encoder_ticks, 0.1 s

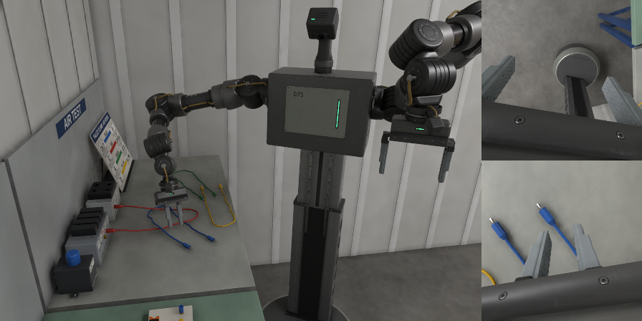R joints 41 76 -65 113 -50 -11 69, 418 -418 994, 27 28 -92, 73 -68 0, 28. L joints 138 25 -134 86 -74 44 140, 555 304 1372, 0 0 -100, 0 -100 0, 110. Torso joints 926. Base. Camera 1400 246 1710, -85 -36 -38, -38 92 0
2513,2916,1307,3335,1482,1919,2828,28,3623,2332,520,3032,1203,2546,3645,110,926,0,0,2048

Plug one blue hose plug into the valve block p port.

2521,2889,1302,3303,1456,1960,2712,28,3623,2332,519,3031,1203,2546,3644,110,926,0,0,2048
